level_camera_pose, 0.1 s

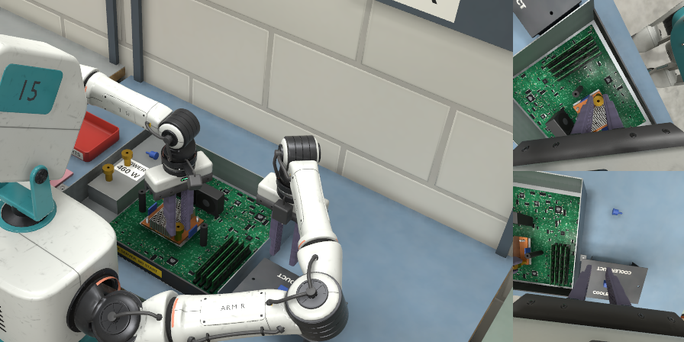R 137 1165 1077, 0 100 0, 83 0 -56, 34. L -80 1210 1181, 0 100 0, -84 0 -54, 23. Base. Camera 1265, 5 66 75, 100 -7 0
R534791519500600500583500444034 L480802545500600500416500446023 B500500500

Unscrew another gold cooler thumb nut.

L480802545500600500449500414000
